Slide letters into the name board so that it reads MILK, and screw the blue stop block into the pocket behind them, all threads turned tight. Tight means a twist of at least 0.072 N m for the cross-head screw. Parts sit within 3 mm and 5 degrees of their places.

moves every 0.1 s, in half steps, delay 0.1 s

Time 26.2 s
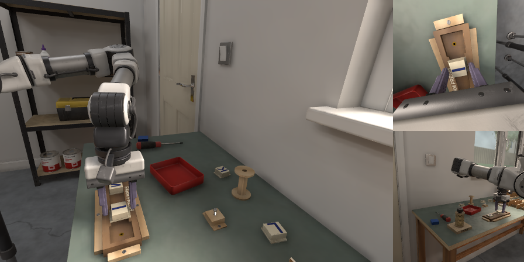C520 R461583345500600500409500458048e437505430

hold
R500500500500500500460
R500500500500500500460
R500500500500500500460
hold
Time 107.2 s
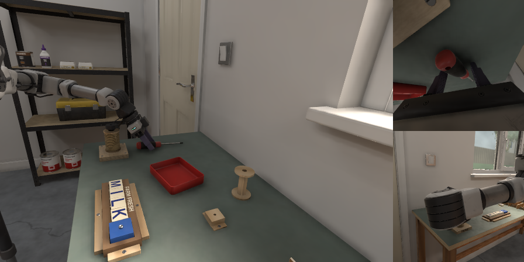C520 R459589449555583508486500599056e339531462

R500500500500500500460
R500500500500500500460
R500500500500500500464
hold
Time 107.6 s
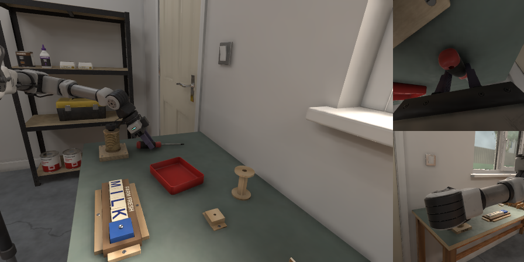C520 R459589449555583508486500599032e339531462

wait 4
R500480500
R500454500
R496422500501498503500
R489404499498494508500
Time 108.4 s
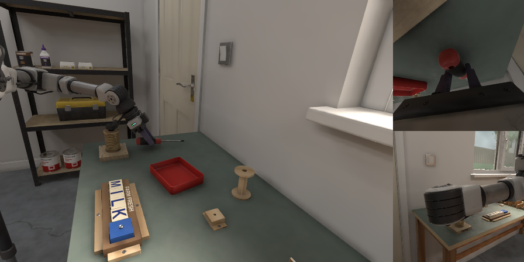C520 R459581449554584508485500599032e339525462

R467406494493480521500
R444418486487464534500
R431428468483456541500
R431434447477454542500
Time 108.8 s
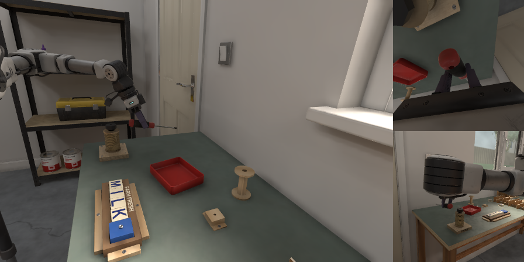C520 R449563445534593511464502593032e342506462

R440440421473454542500
R453444398469454540500
R465452382468458535500
R478460375468460530500
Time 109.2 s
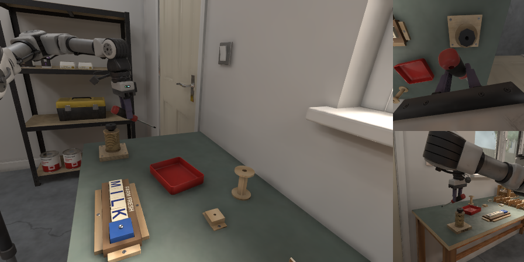C520 R439552426506600497436506576032e352493462

R491468373469464524500
R500472373471466521500
R509476373470468518500
R515480374469468515500e564492498
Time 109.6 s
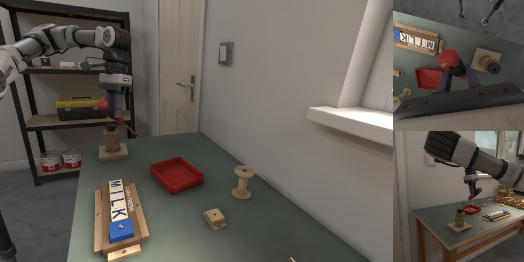C520 R438546400493597477418508557032e365489462

R522480378468468513500e563496497
R525480380469470511500e561500496
R531480383470470509500e564504495
R536480386468470508500e563506493
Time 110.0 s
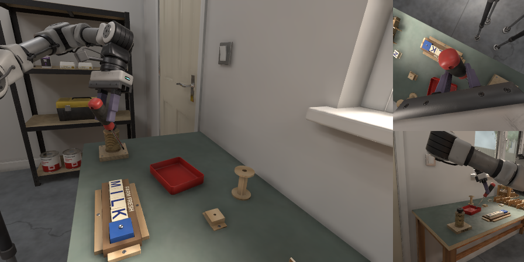C520 R442542376492590456407510536032e378488460

R543480389469470506500e561506492
R547480391469472504500e561506487
R551482396470472502500
R555484400469470499500
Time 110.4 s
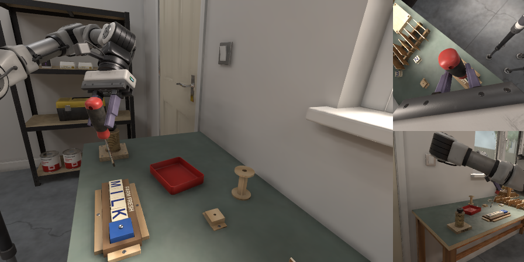C520 R452537351501577436401512513032e391488458

R561490403470468497500
R562498409470470497500
R558518422472474497500
R548538440478480495500
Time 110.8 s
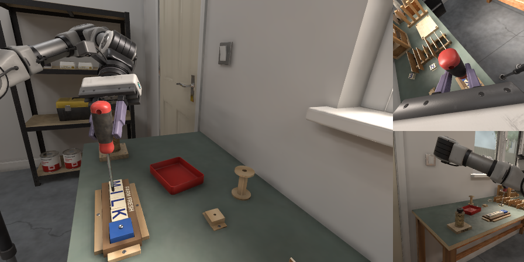C520 R462538335514564424401513493032e403489453

R530544466488488498500
R515538485494494499500e520498488
R504524497e508496493
R500510500e501494498
